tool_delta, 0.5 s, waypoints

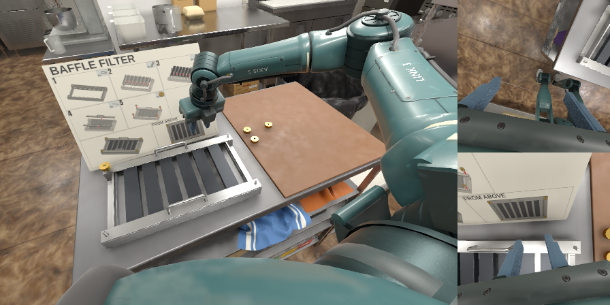R -88 389 485, -20 94 29, 83 1 55, 38. L -394 249 47, -1 100 0, 87 1 50, 110. Base. Head -30 46. Camera 488, 0 72 69, 100 0 0

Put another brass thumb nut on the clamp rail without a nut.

R468665515496500507500 L500500500
